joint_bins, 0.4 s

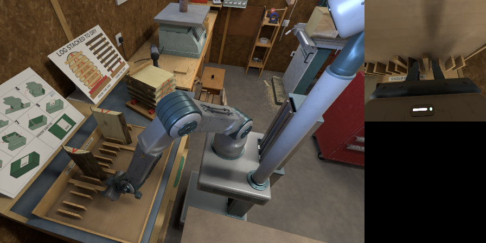R joints -52 47 -12 112 -117 25 159, 561 314 56, 71 0 -70, 0 100 0, 34. Torso joints 599. Base. Camera 173 547 844, 14 -66 -73, -97 -23 2

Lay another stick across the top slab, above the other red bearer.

143 137 141 119 121 135 127 79 129 128 128 128
